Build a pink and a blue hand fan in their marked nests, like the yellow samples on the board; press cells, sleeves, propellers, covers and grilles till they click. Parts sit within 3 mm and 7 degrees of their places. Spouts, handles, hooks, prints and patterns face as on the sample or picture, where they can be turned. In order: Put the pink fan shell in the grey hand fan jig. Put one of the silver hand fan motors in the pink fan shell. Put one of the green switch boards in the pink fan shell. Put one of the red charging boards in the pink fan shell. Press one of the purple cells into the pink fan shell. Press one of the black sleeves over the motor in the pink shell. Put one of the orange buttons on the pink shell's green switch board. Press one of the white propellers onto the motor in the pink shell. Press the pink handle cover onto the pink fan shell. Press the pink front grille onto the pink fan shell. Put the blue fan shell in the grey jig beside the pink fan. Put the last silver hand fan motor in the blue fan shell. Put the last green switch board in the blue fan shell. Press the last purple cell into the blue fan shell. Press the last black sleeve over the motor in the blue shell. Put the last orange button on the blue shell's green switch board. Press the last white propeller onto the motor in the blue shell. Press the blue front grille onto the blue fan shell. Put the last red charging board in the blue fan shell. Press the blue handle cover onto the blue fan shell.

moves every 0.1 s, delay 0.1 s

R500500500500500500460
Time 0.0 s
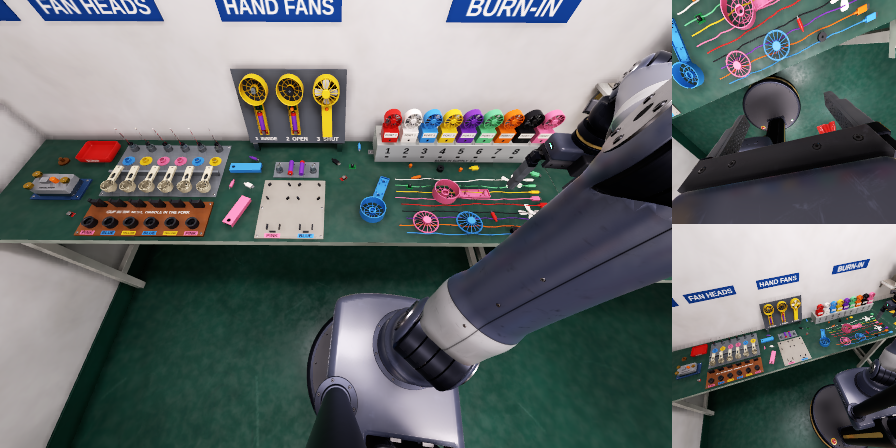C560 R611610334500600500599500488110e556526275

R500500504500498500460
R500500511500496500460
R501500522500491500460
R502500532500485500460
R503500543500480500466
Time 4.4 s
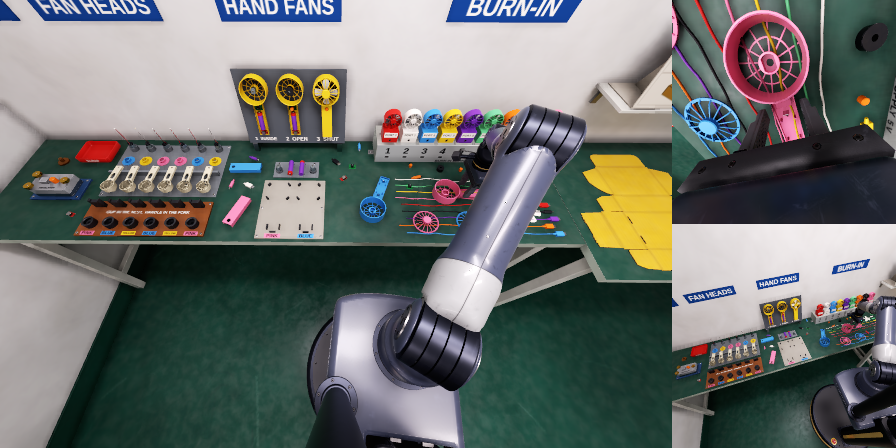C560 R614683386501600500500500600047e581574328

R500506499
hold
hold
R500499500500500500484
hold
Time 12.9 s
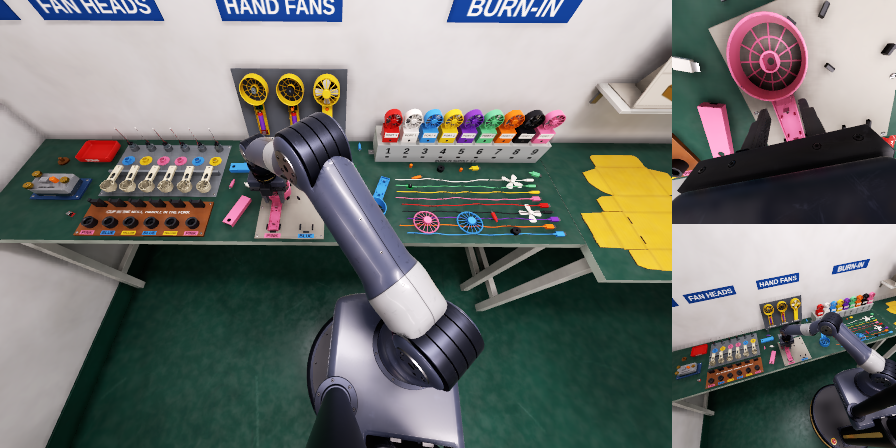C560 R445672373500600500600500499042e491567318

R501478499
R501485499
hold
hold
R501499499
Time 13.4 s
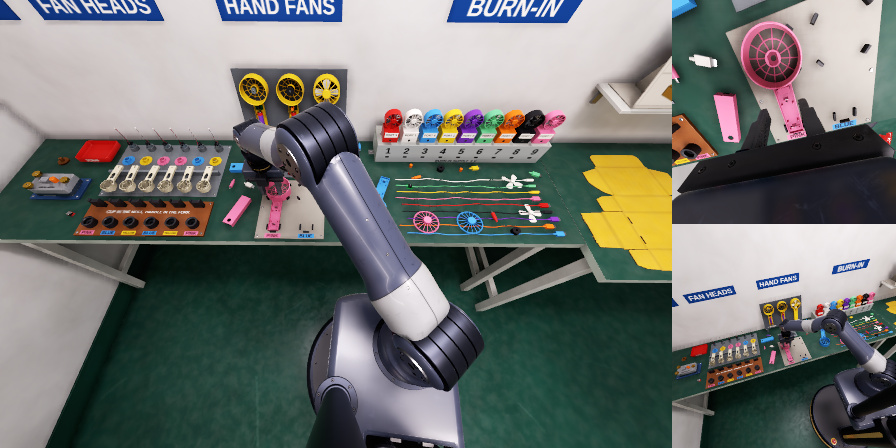C560 R445665372500600500600500499042e492563316

hold
B502500501
B511502505
B526506513
B540510520
B549512524
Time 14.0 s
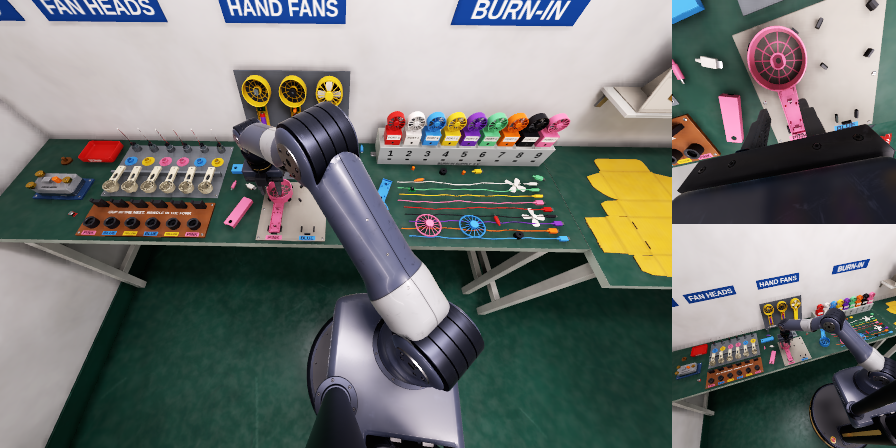C560 R445665373500600500600500499042e491563320

B551512524
R501499500 B546510522
B535507518
B520504511
hold
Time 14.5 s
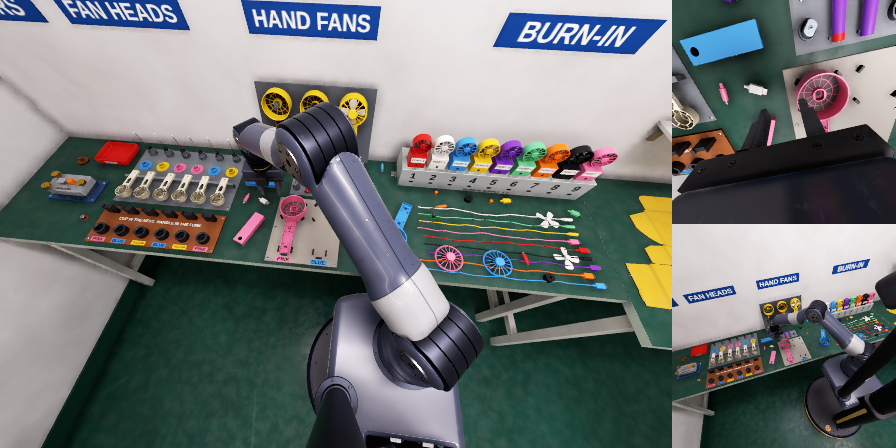C561 R446665372500600500600500499042e492563316

hold
hold
hold
hold
hold
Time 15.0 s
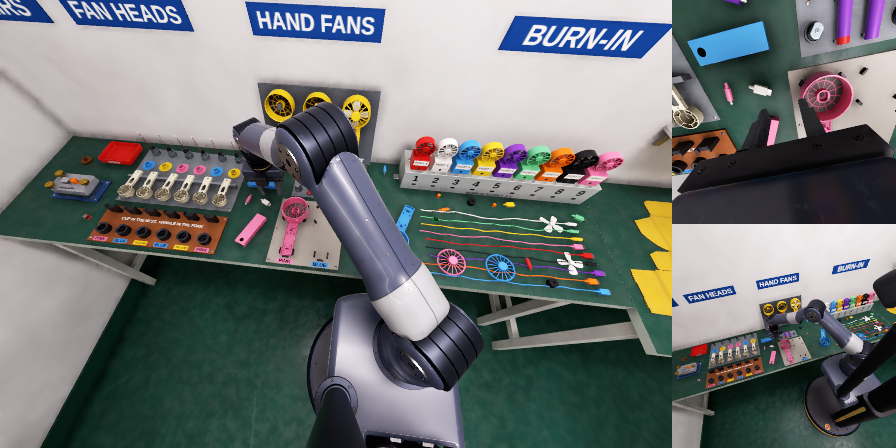C560 R445665373500600500600500499042e492563316

hold
R508499501500498500484
R516499504500496500500
R526499507500494500500
R534499509500491500500
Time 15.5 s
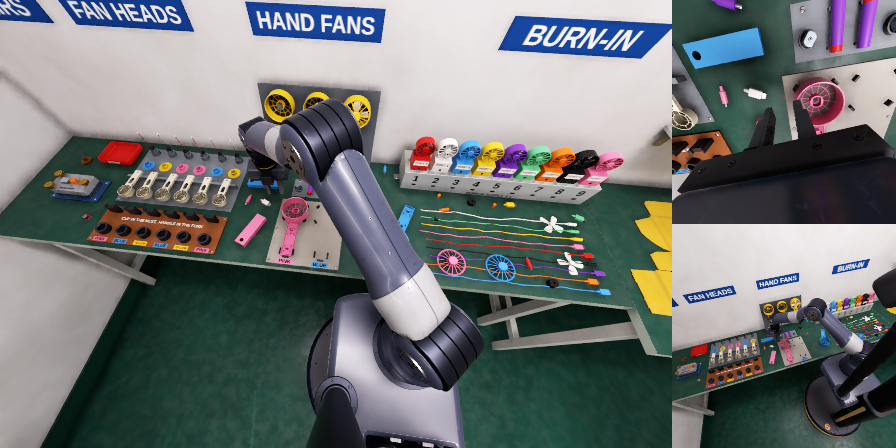C560 R452665374500600500600500504026e495561317

R543499513500488500500
R550499515500486500500
R555499516500485500500
R555499515501486500500
R551500514501486500500
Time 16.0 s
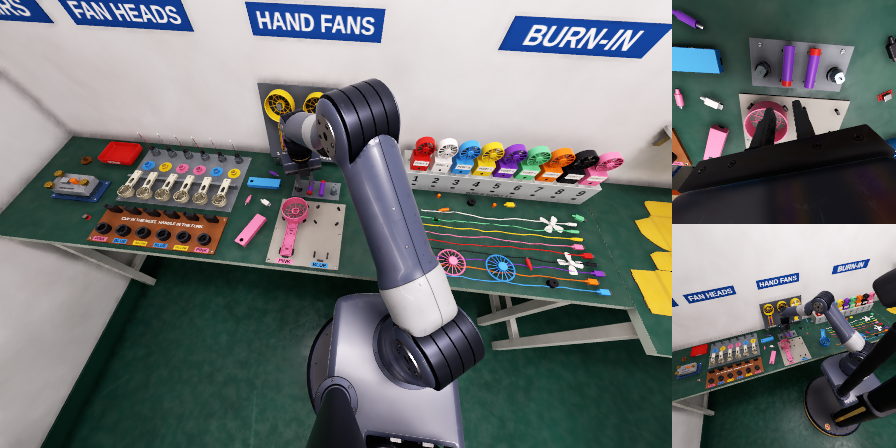C560 R478665383500600500596500529026e509557321

R547502513500487500500
R537506511500490500500
R526510507500492500500
R514511503
R506511500500498499500
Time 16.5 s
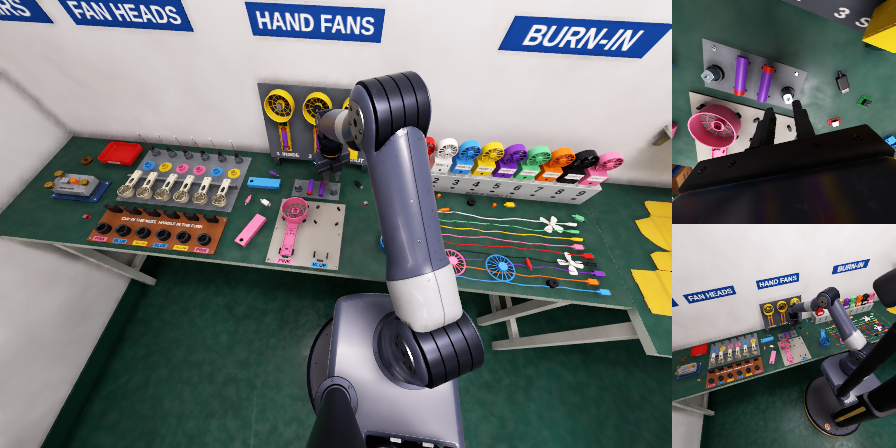C560 R496669388499600500589501545026e517558326

R501507499
hold
hold
hold
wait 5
R501505499501499501500
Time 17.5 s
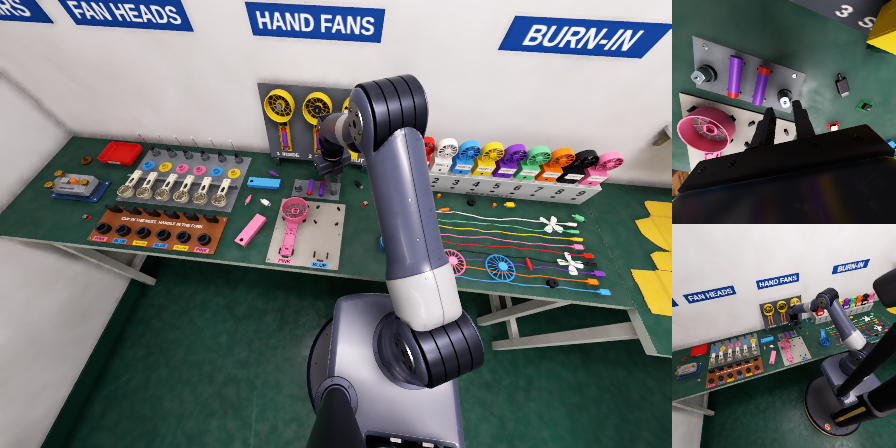C560 R496671388500600500589500546026e517559326

R502511499
R502517498500499500500
R501519499
R501515499
R501509499
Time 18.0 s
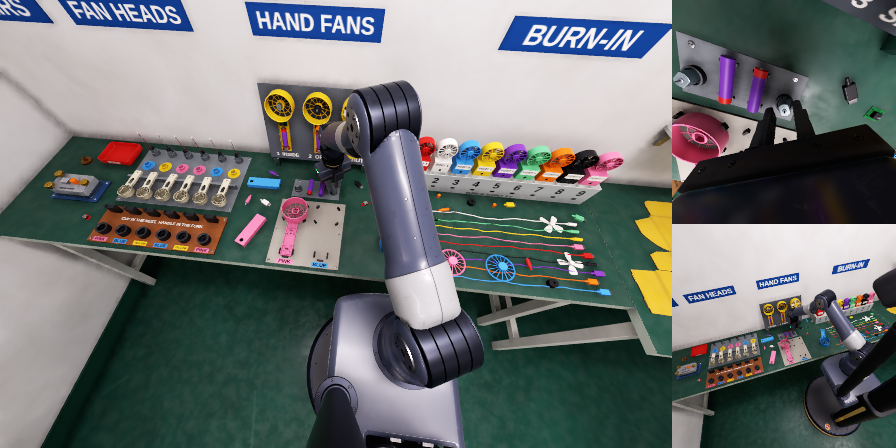C560 R496680388500600500588500548026e516563329

R501504499
hold
hold
R501499499500500500484
hold
hold
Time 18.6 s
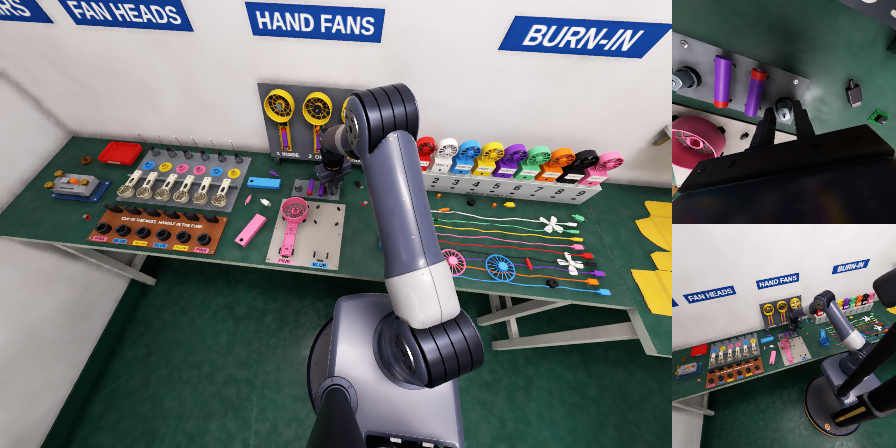C560 R496681388500600500588500548019e516564330

hold
hold
hold
R500492499
R500484499
R499475498501502500500
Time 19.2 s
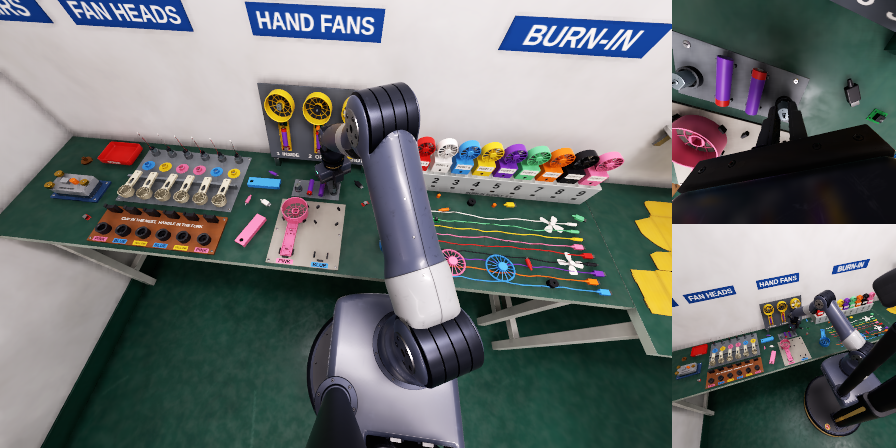C560 R496678388500600500588500548014e516562329

R496471496500504500500
R489471491500507500500
R482475486500511500500
R474483480500514500500
R466490476500516500500
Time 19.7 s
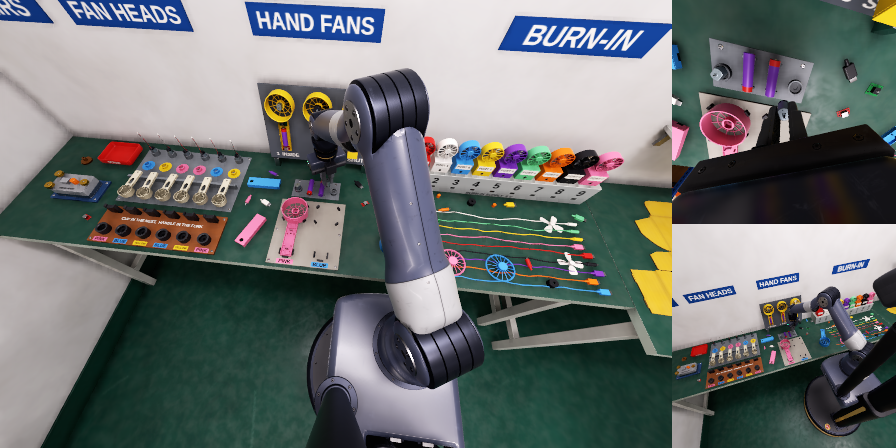C560 R488665382500600501595500532014e513554321

R460496473500518501500
R458500470500519501500
R461505472500518500500
R467510476500516500500
R477518483500513501500
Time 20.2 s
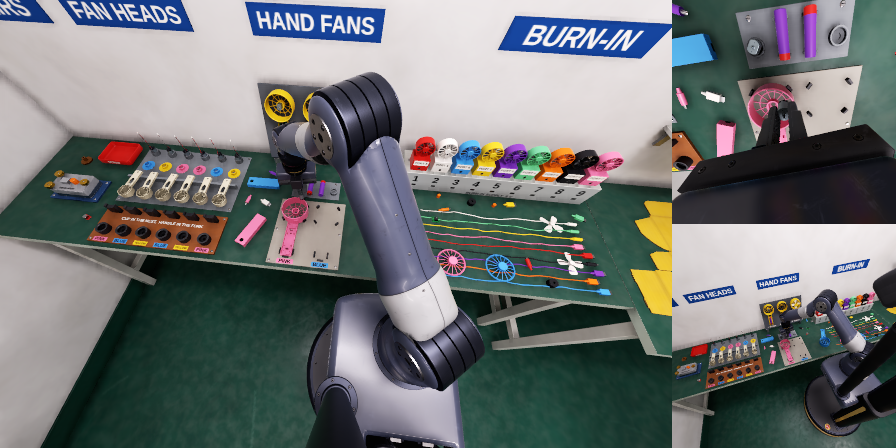C560 R466666368501600501600499499014e502553314

R487522490500511501500
R495520495500507500500
R499514498500503500500
R501507500
hold
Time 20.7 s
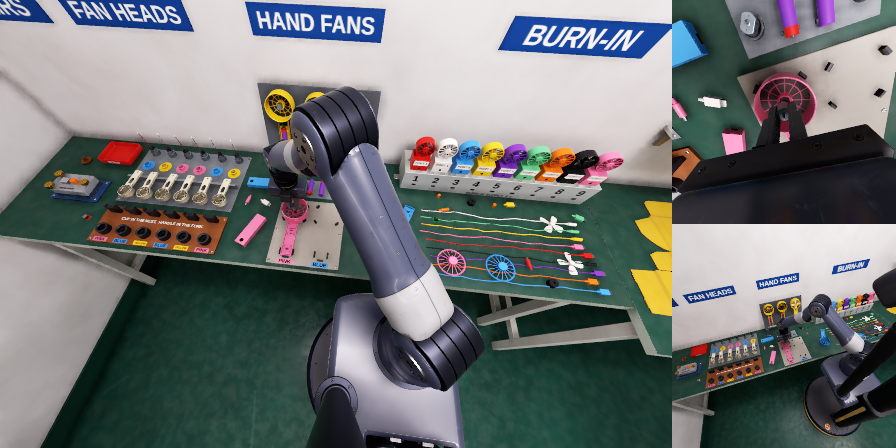C560 R463676365500600501599500488014e498558316

R501499499
hold
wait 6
R501501499
R502503499500501500500
R502505499
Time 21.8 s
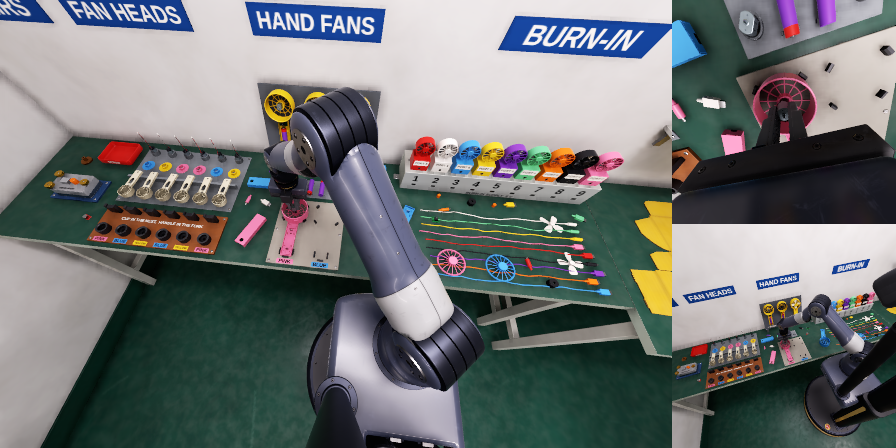C560 R463676365500600501599500488014e498558316

R501504499
R501504499
R501504499
R501504500
R500503500
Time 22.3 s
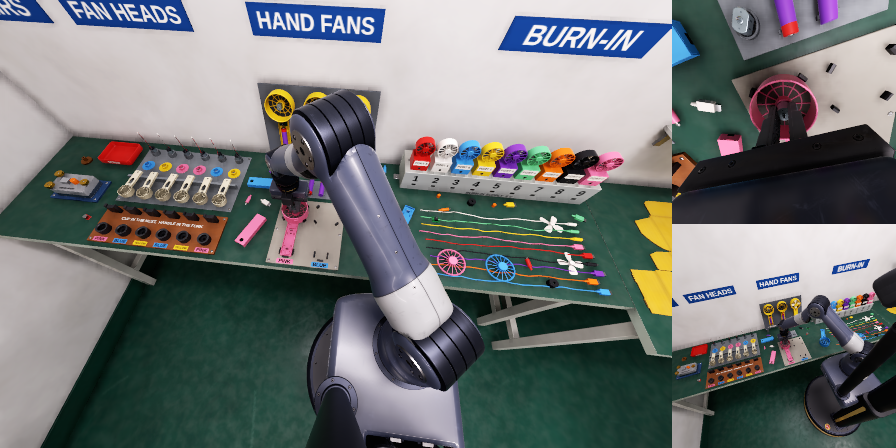C560 R463679365500600501599500488014e497560317

R501504499
R501504499
R501502499
hold
hold
R501499500
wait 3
R501499499500500500510
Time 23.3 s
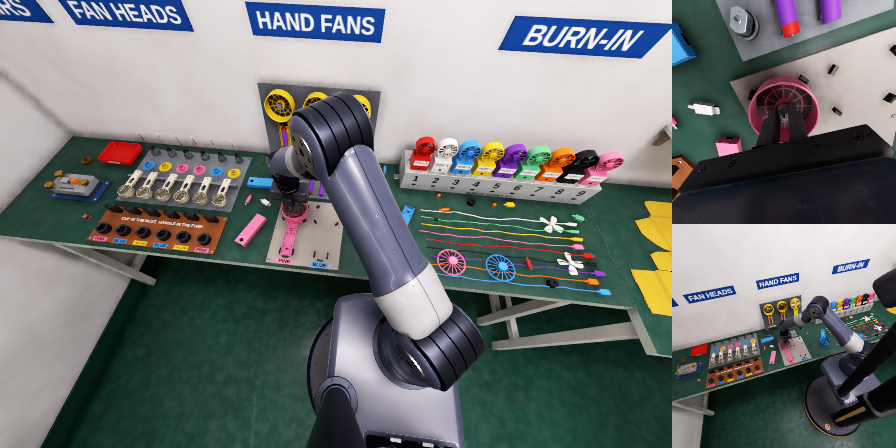C560 R463680365500600501599500488014e497560318

R501499499500500500507
hold
R500495499
R500489499
R501482499
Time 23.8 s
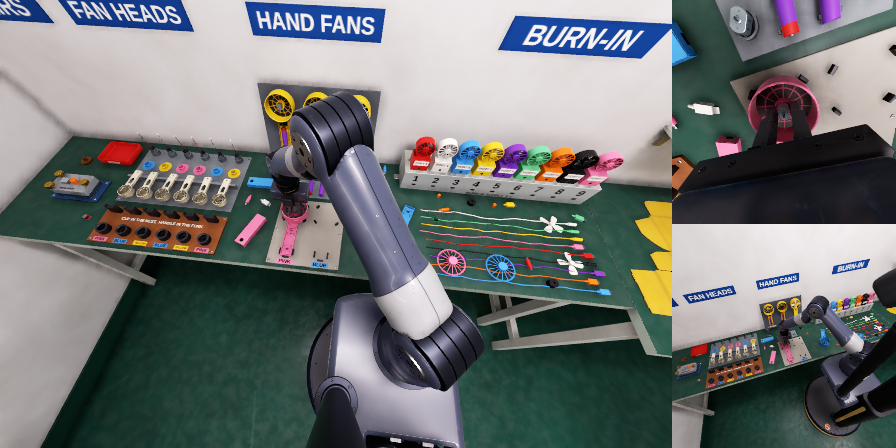C560 R463679365500600500599500487021e498559317

R503476499
R510476499
R521482498
R534490497
R545495497500501500500
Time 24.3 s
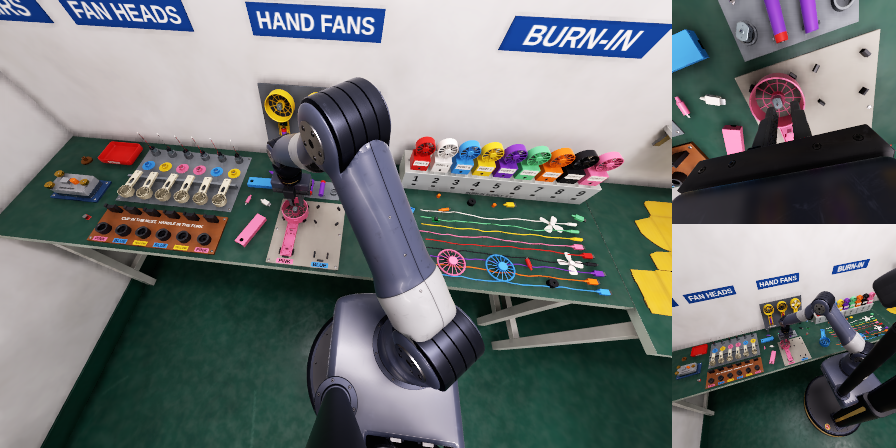C560 R469669365500600501599500488021e504551313

R554497497
R557498497
R560499496500501500500
R560499496
R560499496
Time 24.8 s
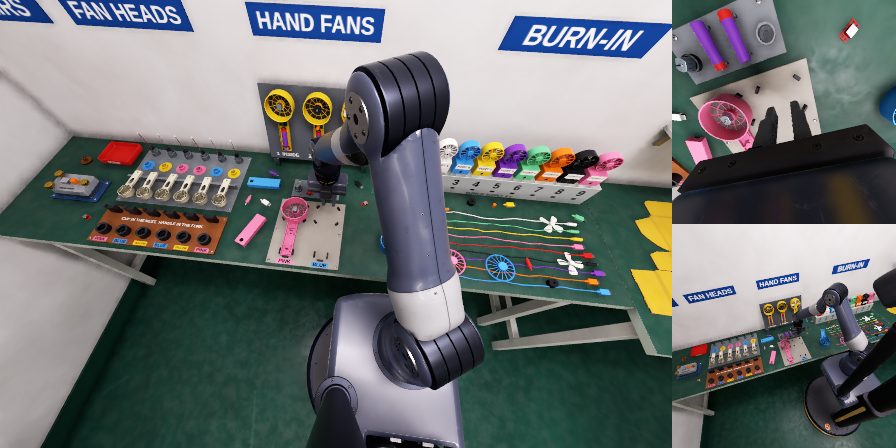C560 R502668363500600501599500486021e520544313

R560499496500501500500
R560500496
R560499497
R559499496500501499500
R560500496
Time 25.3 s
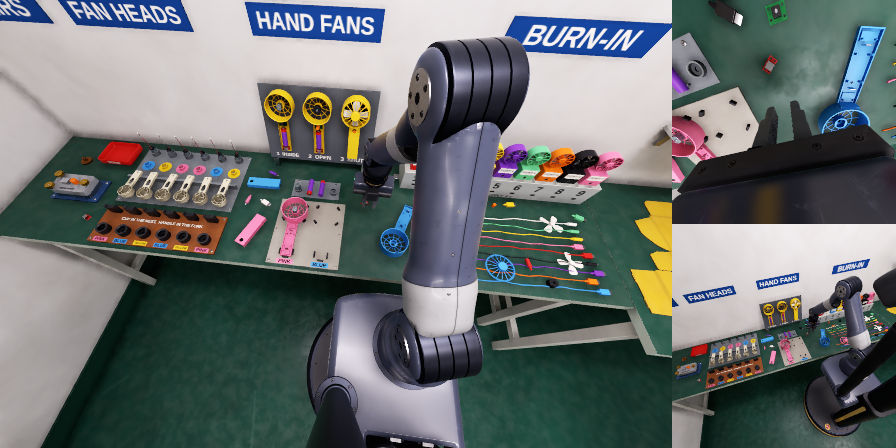C560 R531668362499600501599501485021e538541312

R560500497
R559499497500501499500
R559499497
R559500497
R556502497500501500500
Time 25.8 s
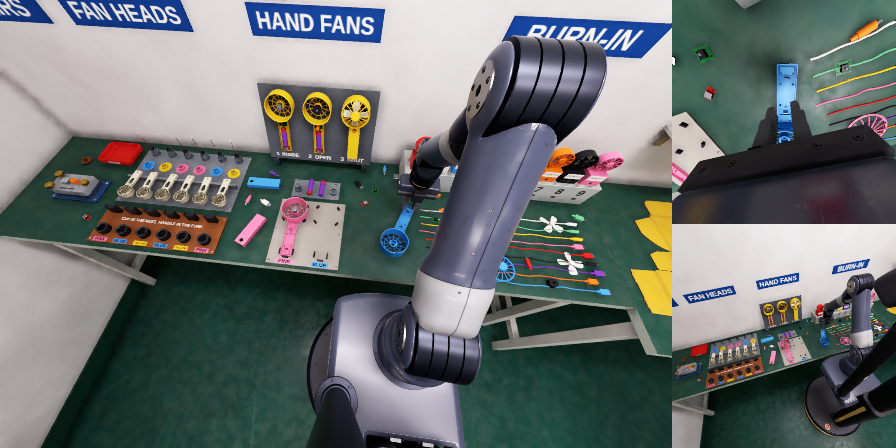C560 R564668360500600501599500483021e554541311

R550504497
R538510497
R525516498
R512518500
R504517499
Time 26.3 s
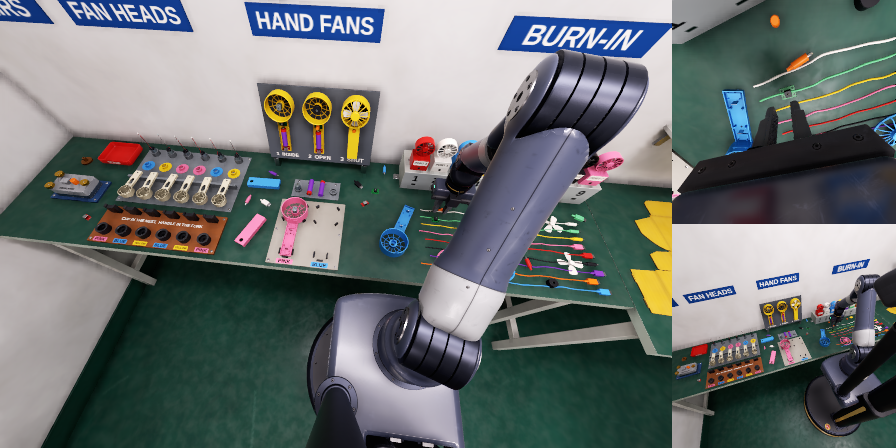C560 R585673359499600500598501482021e565547314

R500511499
R500504499
hold
hold
hold
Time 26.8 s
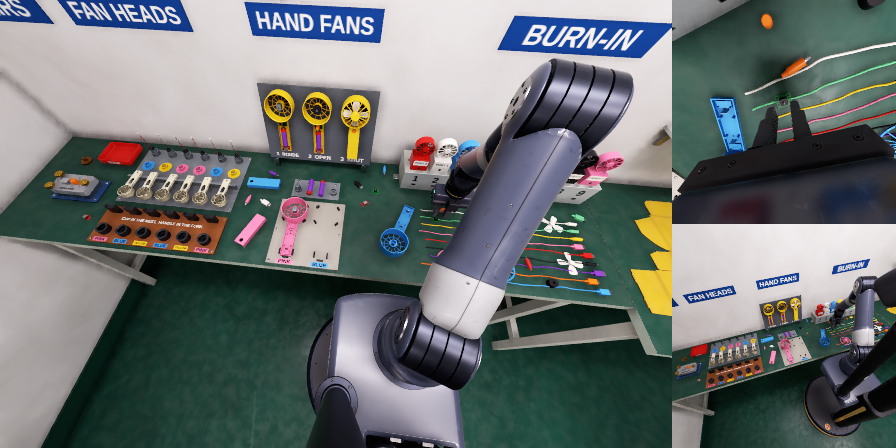C560 R585678359500600500598500482021e566549315

hold
R499500500
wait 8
R500504499
R500509499
R500512500
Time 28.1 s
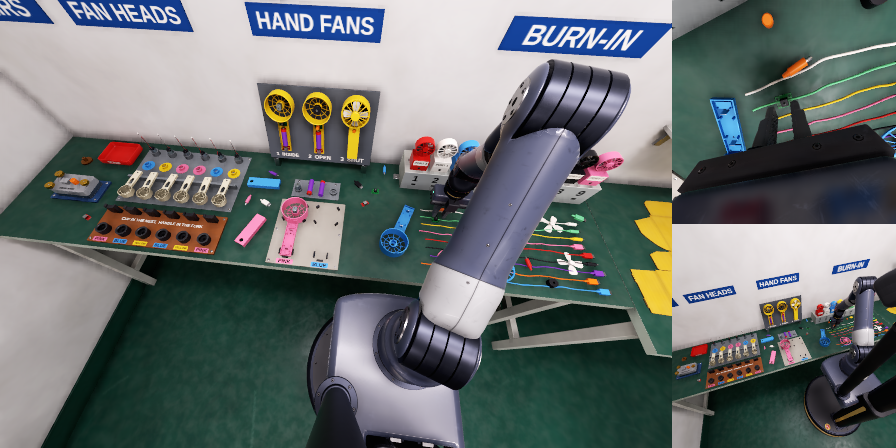C560 R585680359500600500598500482021e567550317

R500512500
R500511499
R501507499
R501503499
R500501500
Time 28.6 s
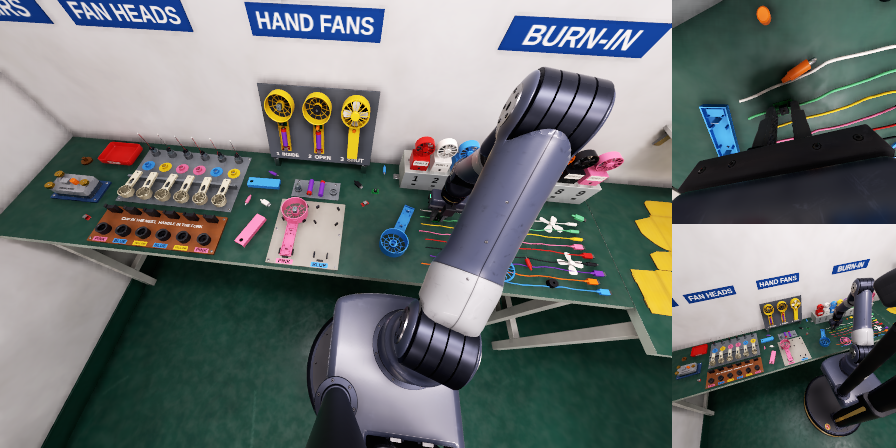C560 R585685359500600500598500482021e568553319

hold
R500499499500501500488
R500499499
hold
hold
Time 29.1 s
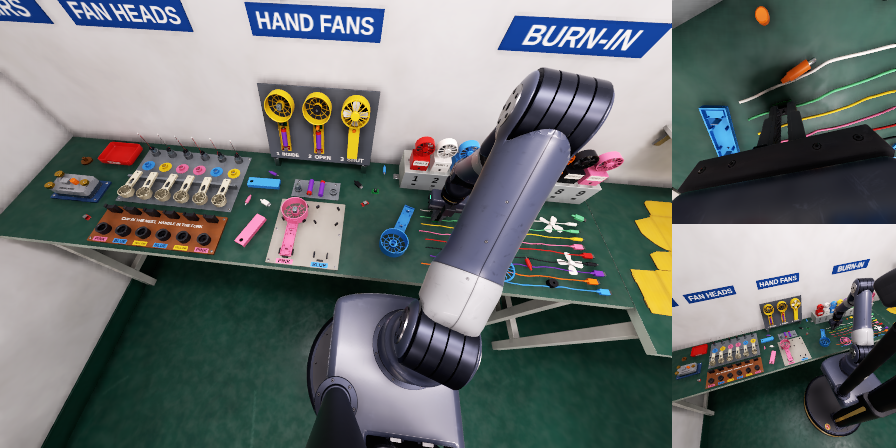C560 R585685359500600500598500481011e568553319

hold
R500500499500500500497
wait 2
R500492499
R499482499
R495472499
R489466499
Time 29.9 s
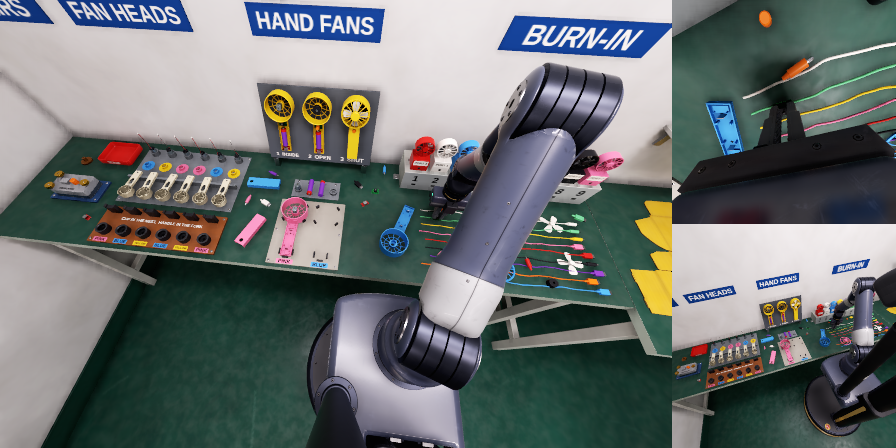C560 R584678359500600500598500481011e566549316

R479468498500499500500
R468475497
R454485496500499500500
R445494496
R439498495
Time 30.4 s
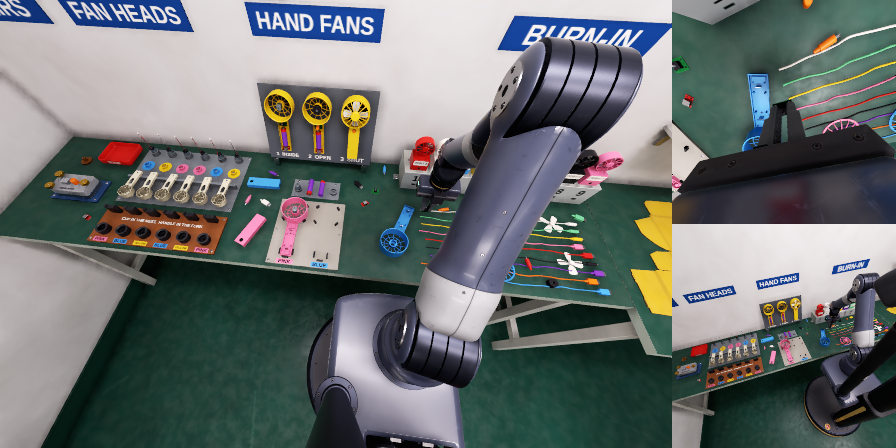C560 R564667358500600501598500483011e552540309

R438499495500499500500
R438500495
R437500495
R438500495500499501500
R439500495
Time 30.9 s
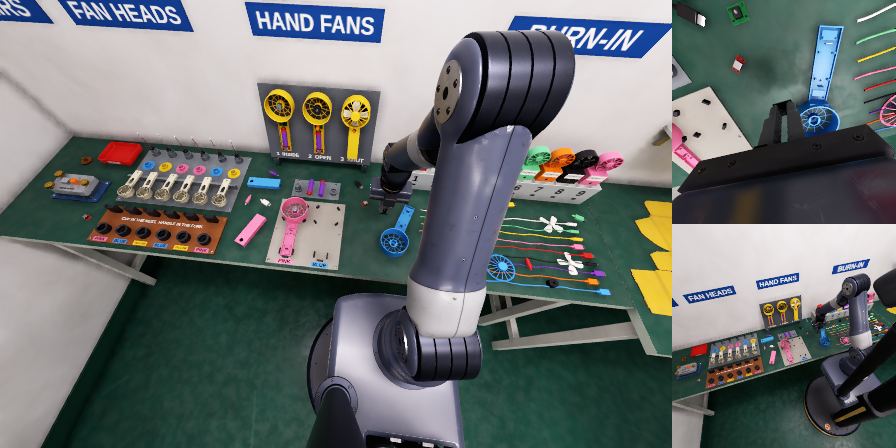C560 R530666355501600501599499484011e535538308

R439500496
R438500496500499501500
R438500496
R437500496
R437500495500499501500
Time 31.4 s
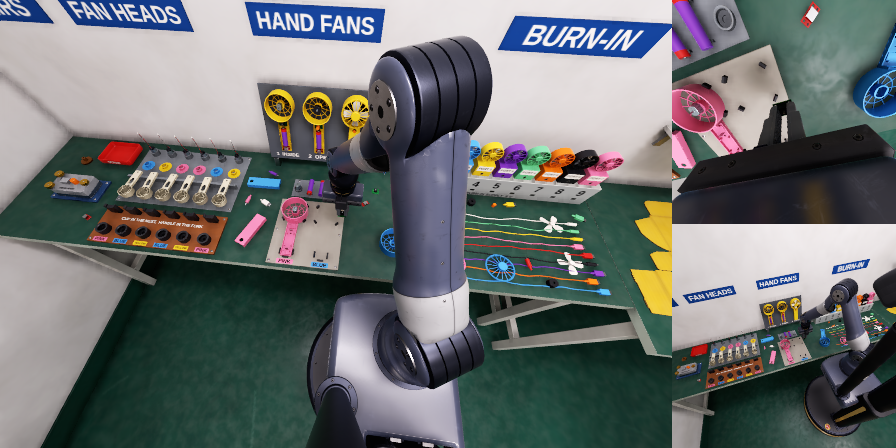C560 R496667353501600501599500485011e517540307

R439500495
R442500496
R444502497500499501500
R456507497
R467512497
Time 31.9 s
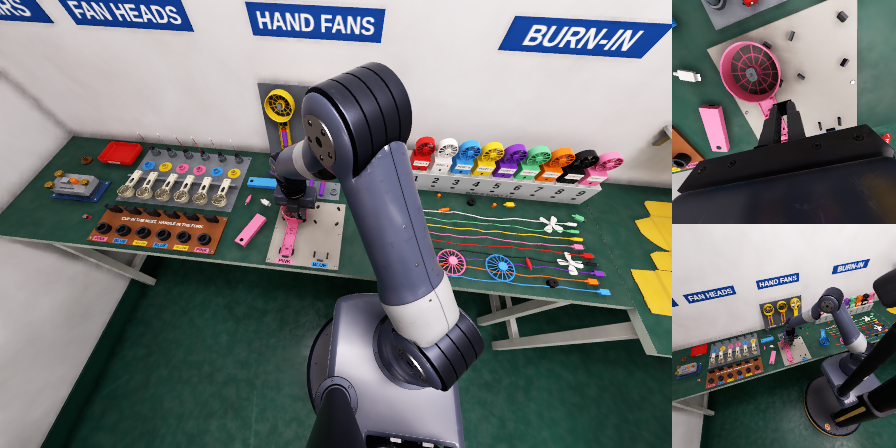C560 R466668351500600500599500487011e501547306

R483515499
R494514500
R500508500
hold
hold
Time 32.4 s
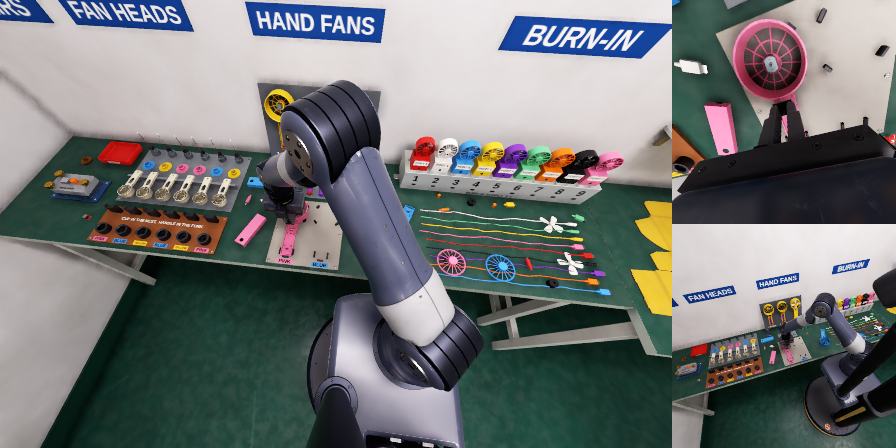C560 R461674351500600500599500487011e497551309

R501499499
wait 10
R501500499
R502502499
R502504499
R501505499
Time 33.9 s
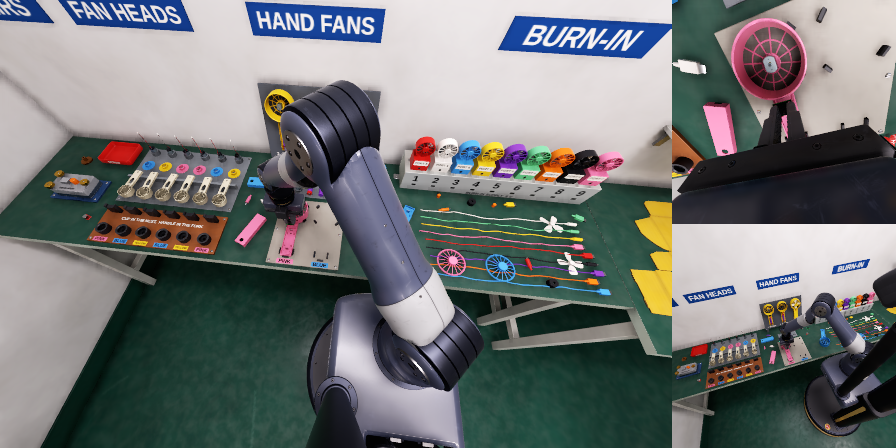C560 R461675351500600500599500487011e497552309

R501505499
R501504500
R501505500
R500505499
R500505499
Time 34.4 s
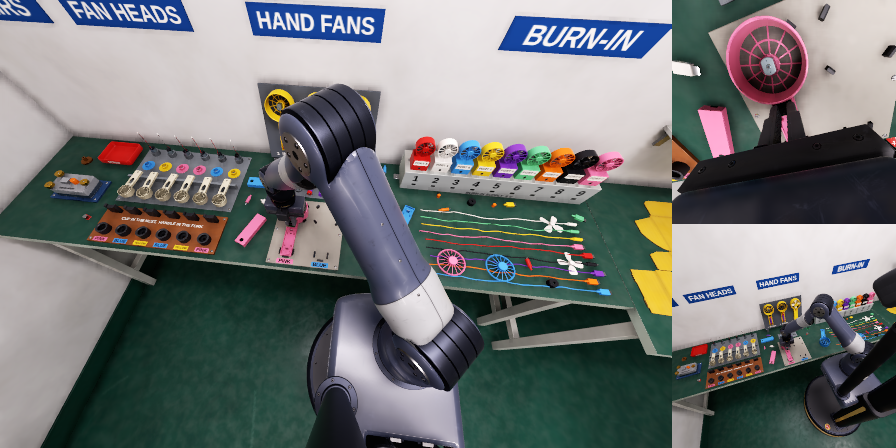C560 R461678351500600500599500487011e496554310

R501504499
R501504500
R501505500
R501505499
R501505499
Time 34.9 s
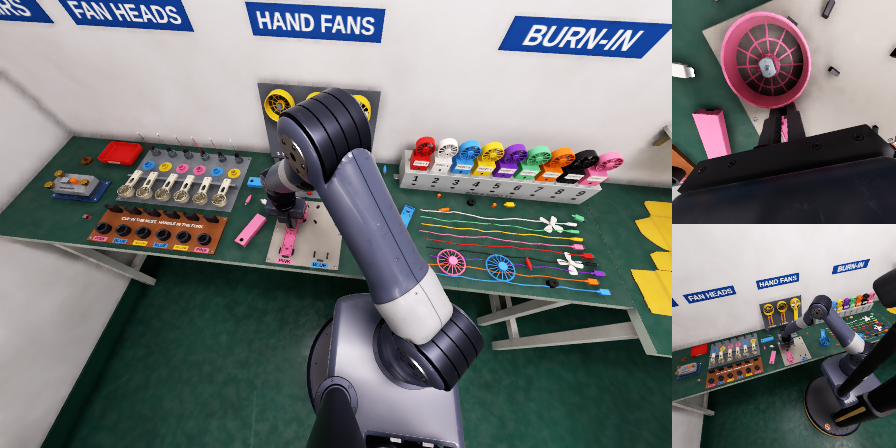C560 R461681351500600500599500487011e495555311

R501504499
hold
hold
R501499500
hold
hold
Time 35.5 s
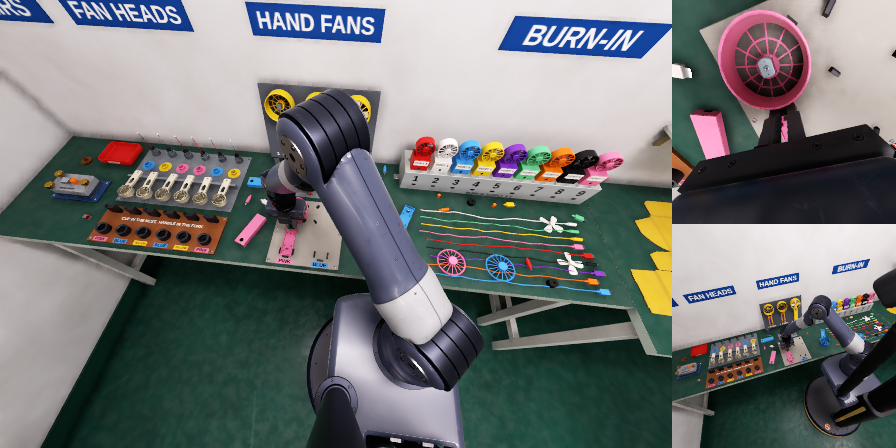C560 R461681351500600500599500487011e495556311

hold
R500500499500500500507
hold
hold
R501496499
R501490499
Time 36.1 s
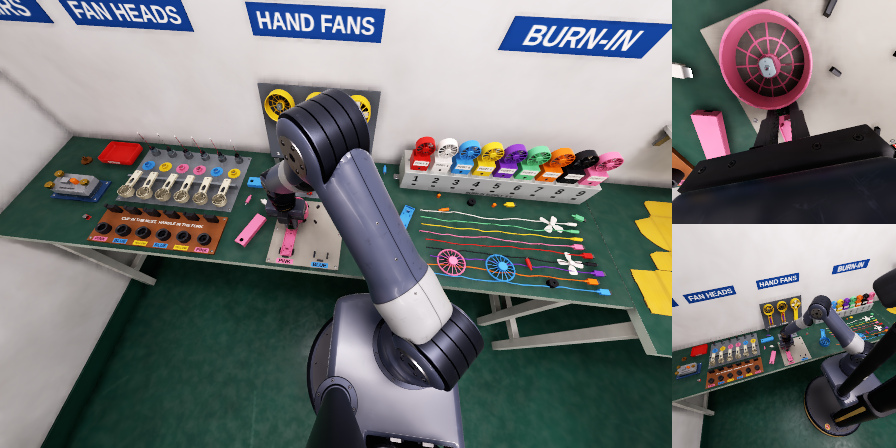C560 R461681351500600500599500487018e495555311

R501480497
R500472494500500500506
R499473487500499500500
R498480479500498500500
R501488478500497500500
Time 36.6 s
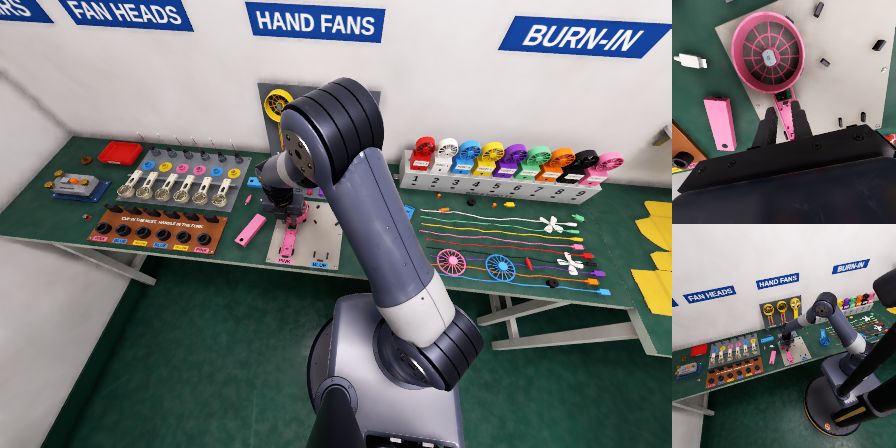C560 R461670347500600500599500488024e498547304

R507495482500496500500
R516499492500495500500
R525499502500494500500
R535499513500492500500
R543499521500489500500
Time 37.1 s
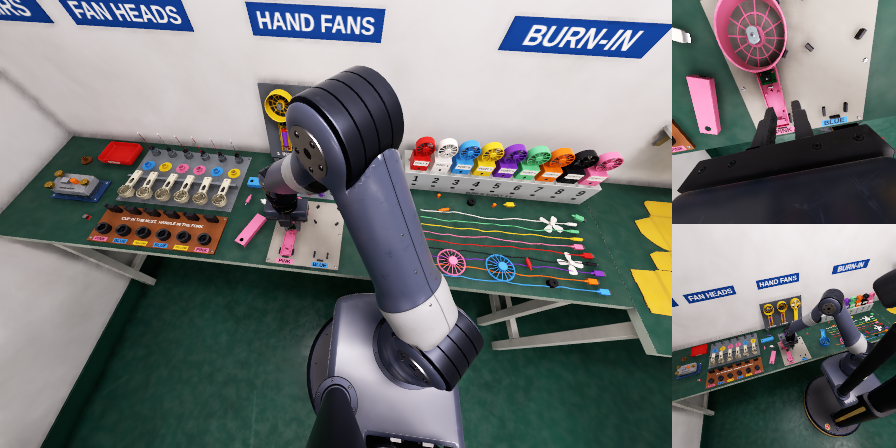C560 R469668342500600501600500498024e504543303

R547500526500488500500
R549500529500488499500
R550500530500488499500
R550499530500487500500
R551499530500487500500
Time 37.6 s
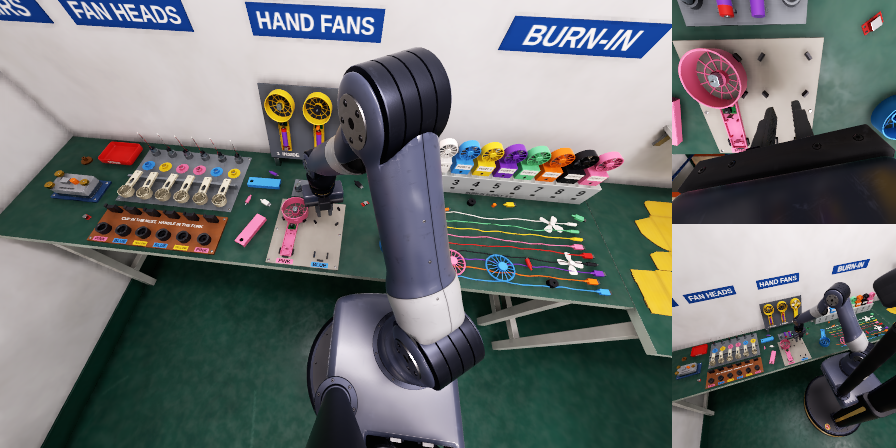C560 R494668357500600500598500520024e518543311

R550500530500487500500
R547502529500488499500
R543505526501489499500
R535512520501490500500
R524518514501492500500
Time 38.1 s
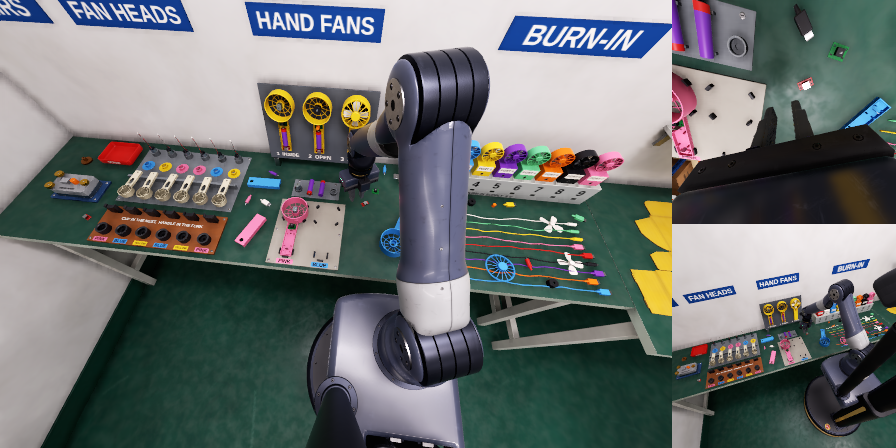C560 R520670373500600500591500542024e530548320

R513520507500495499500
R505517503500497499500
R501511500
hold
hold
